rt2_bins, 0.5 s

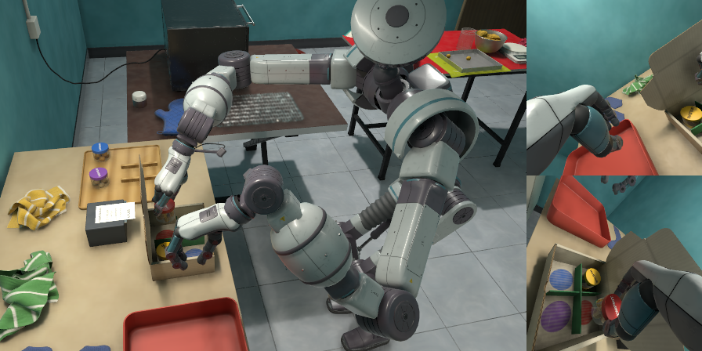R 812 71 136, 25 -16 -95, 58 82 1, 35, tips 21 20 153, 21 95 154, 9 55 79. L 761 392 246, 17 1 -99, -99 0 -17, 22, tips 22 -37 153, 30 -79 154, 6 -80 155. Base. Camera 803 1108 1047, -21 -76 -62, -97 22 5

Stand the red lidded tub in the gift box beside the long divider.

0 133 132 90 128 128 128 213 128 128 128 128 128 128 128 128 128 128 128 128 128 128 128 209 128 128 128 128 128 128 128 128 128 128 128 128
